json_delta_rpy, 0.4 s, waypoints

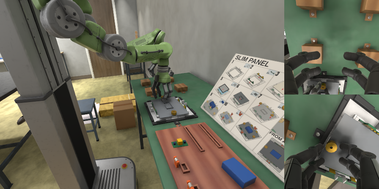R 437 77 37, -9 -5 -99, 60 -80 -1, 35, tips 18 -25 147, 18 26 147, -18 25 146, -18 -25 146. L 460 267 98, 0 0 -100, 99 13 0, 45, tips 19 30 130, 18 -30 130, -18 -30 130, -18 30 130. Base. Camera 303 -667 411, 3 91 -42, 99 -7 -8

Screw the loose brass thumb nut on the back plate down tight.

{"right": {"position": {"x": 9.3, "y": -7.4, "z": -3.2}, "rotation": {"roll": 0.0, "pitch": 0.1, "yaw": 40.8}, "grip": 0.28, "thumb": {"thumb_x": 0.0, "thumb_y": -0.3, "thumb_z": 0.2}, "index": {"index_x": 0.0, "index_y": 0.6, "index_z": 0.3}, "middle": {"middle_x": 0.0, "middle_y": 0.1, "middle_z": -0.1}, "ring": {"ring_x": 0.0, "ring_y": -0.1, "ring_z": -0.1}}, "left": {"position": {"x": 0.1, "y": 0.1, "z": 0.0}, "rotation": {"roll": 0.1, "pitch": 0.0, "yaw": 0.0}, "thumb": {"thumb_x": 0.0, "thumb_y": 0.7, "thumb_z": 0.0}, "index": {"index_x": 0.0, "index_y": 0.6, "index_z": -0.1}, "middle": {"middle_x": 0.0, "middle_y": -0.1, "middle_z": -0.1}, "ring": {"ring_x": 0.0, "ring_y": -0.4, "ring_z": -0.1}}, "base": {"forward": -0.2, "left": -0.1, "turn_left": 0.0}}
